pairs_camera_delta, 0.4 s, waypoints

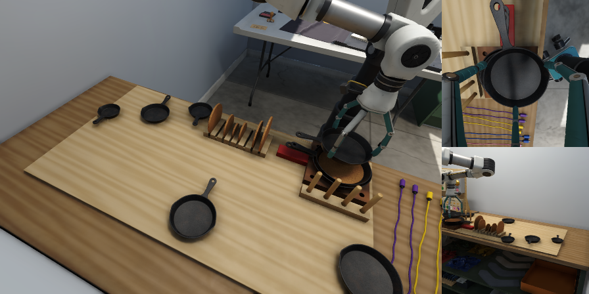R 384 -9 688, -6 68 73, 81 -39 43, 145, tips 0 -79 200, 68 40 199, -68 40 200. Base. Camera 596, 6 -68 -73

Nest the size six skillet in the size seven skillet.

position x=+1 y=+18 z=-4 rotation rx=+0.6 ry=+0.3 rz=+0.4 grip=-15 thumb thumb_x=+2 thumb_y=+23 thumb_z=+2 index index_x=-26 index_y=-19 index_z=+1 middle middle_x=+22 middle_y=-14 middle_z=+2 | base forward=+0 left=+1 turn_left=+0.0
